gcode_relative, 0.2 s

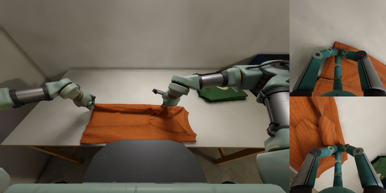R 477 -133 908, 33 3 -94, 62 -76 20, 2, tips 0 -9 144, 8 4 144, -8 6 144. L 506 359 857, 33 0 -95, 82 -50 28, 2, tips 0 10 143, 7 -3 143, -7 -4 143. Base. Head 0 48. Camera 105 1 1391, 67 0 -75, 0 -100 0

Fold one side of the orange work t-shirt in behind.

T1 G91 G1 X-5.6 Y-0.8 Z-12.1 A0.5 B-0.5 C-1.3 S11.8
T2 G91 G1 X-2.4 Y0.4 Z-3.9 A0.0 B-1.1 C0.0 S9.4
